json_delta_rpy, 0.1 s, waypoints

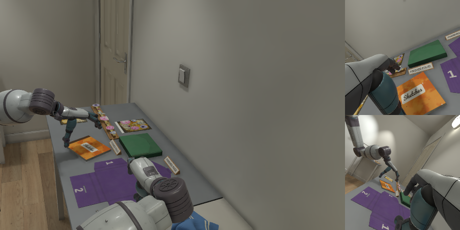R 739 -192 136, 1 59 -81, 3 81 59, 39, tips 22 17 145, 22 100 146, 8 54 93. L 675 277 79, 20 7 -98, -90 -38 -21, 119, tips 22 27 145, 30 -142 146, 6 -143 147. Base. Camera 462 -886 713, 45 80 -40, 89 -45 9

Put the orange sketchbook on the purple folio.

{"right": {"position": {"x": 0.2, "y": -0.5, "z": -9.9}, "rotation": {"roll": -0.7, "pitch": -0.5, "yaw": 1.8}, "thumb": {"thumb_x": 0.8, "thumb_y": -0.3, "thumb_z": -0.1}, "index": {"index_x": -0.3, "index_y": 0.4, "index_z": 0.3}, "middle": {"middle_x": 0.0, "middle_y": 0.0, "middle_z": -0.5}}, "left": {"position": {"x": 0.6, "y": 0.8, "z": -1.7}, "rotation": {"roll": 0.1, "pitch": 0.2, "yaw": -0.1}, "thumb": {"thumb_x": 0.0, "thumb_y": 0.2, "thumb_z": -0.1}, "index": {"index_x": 0.0, "index_y": -0.1, "index_z": 0.1}, "middle": {"middle_x": 0.0, "middle_y": -1.1, "middle_z": -0.3}}, "base": {"forward": 0.4, "left": 0.2, "turn_left": 0.0}}
